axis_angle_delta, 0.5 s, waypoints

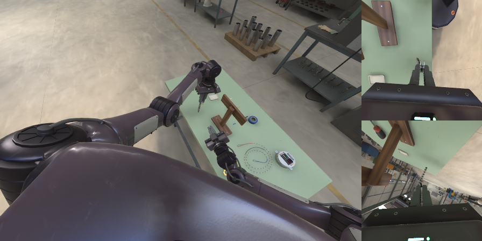R 473 -7 165, 79 51 -34, -61 62 -49, 4. L 621 100 201, -17 6 -98, -64 76 15, 9. Base. Camera 119 25 790, 46 20 -86, 40 -92 0

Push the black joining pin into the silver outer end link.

right position: 3.6 4.9 2.2; rotation: -0.51 -0.81 0.29 36.0; gripper: 0.0
left position: 0.0 0.0 0.0; rotation: -0.59 0.02 -0.81 1.4; gripper: 0.0
base: 0.0 0.0 0.0
